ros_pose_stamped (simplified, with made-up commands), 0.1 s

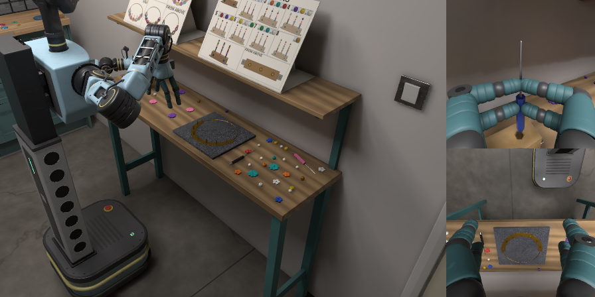R 251 -350 1071, 0 0 -100, 0 100 0, 112, tips 19 -66 131, 19 66 131, -19 66 131, -19 -66 131. L 560 224 933, 87 -50 1, -50 -87 1, 0, tips 19 5 108, 19 -6 107, -19 -9 110, -19 8 109. Base. Camera -402 -1379 1706, 55 60 -58, 74 -67 1
right_pose: {position: {x: 0.2509, y: -0.3503, z: 1.0714}, orientation: {x: -0.001, y: -1.000, z: -0.002, w: 0.002}}
right_gripper: {position: 0.1117}
right_thumb: {thumb_x: 0.0185, thumb_y: -0.0659, thumb_z: 0.1311}
right_index: {index_x: 0.0186, index_y: 0.0657, index_z: 0.1312}
right_middle: {middle_x: -0.0186, middle_y: 0.0657, middle_z: 0.1312}
right_ring: {ring_x: -0.0186, ring_y: -0.0658, ring_z: 0.1312}
left_pose: {position: {x: 0.5602, y: 0.2245, z: 0.9332}, orientation: {x: 0.679, y: -0.178, z: 0.687, w: 0.185}}
left_gripper: {position: 0.0000}
left_thumb: {thumb_x: 0.0186, thumb_y: 0.0053, thumb_z: 0.1076}
left_index: {index_x: 0.0186, index_y: -0.0056, index_z: 0.1075}
left_middle: {middle_x: -0.0186, middle_y: -0.0088, middle_z: 0.1097}
left_ring: {ring_x: -0.0186, ring_y: 0.0083, ring_z: 0.1089}
base: {forward: 0.0000, left: 0.0000, turn_left: 0.000}

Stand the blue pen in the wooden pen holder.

right_pose: {position: {x: 0.2506, y: -0.3502, z: 1.0714}, orientation: {x: -0.001, y: -1.000, z: -0.002, w: 0.002}}
right_ring: {ring_x: -0.0186, ring_y: -0.0657, ring_z: 0.1312}
left_pose: {position: {x: 0.5604, y: 0.2248, z: 0.9295}, orientation: {x: 0.678, y: -0.184, z: 0.687, w: 0.185}}
left_thumb: {thumb_x: 0.0186, thumb_y: 0.0017, thumb_z: 0.1048}
left_index: {index_x: 0.0186, index_y: 0.0011, index_z: 0.1027}
left_middle: {middle_x: -0.0186, middle_y: 0.0010, middle_z: 0.1014}
left_ring: {ring_x: -0.0186, ring_y: -0.0008, ring_z: 0.1014}
base: {forward: -0.0001, left: 0.0001, turn_left: 0.000}
